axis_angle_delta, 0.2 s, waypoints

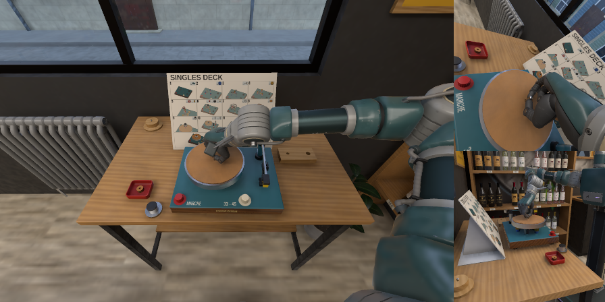R 511 -89 922, 5 6 -100, 90 44 7, 0, tips 18 38 107, 19 54 109, 6 45 62, -10 43 55, -22 42 50. Base. Camera 132 -25 1345, 68 -18 -71, -26 -97 0

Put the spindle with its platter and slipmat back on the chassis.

position: -0.1 -0.1 -0.1; rotation: 0.81 0.17 -0.56 0.1; thumb: 0.4 2.4 -1.7; index: 0.8 -2.7 -2.8; middle: 0.0 0.0 0.0; ring: 0.0 -0.1 0.0; little: 0.0 0.0 0.0
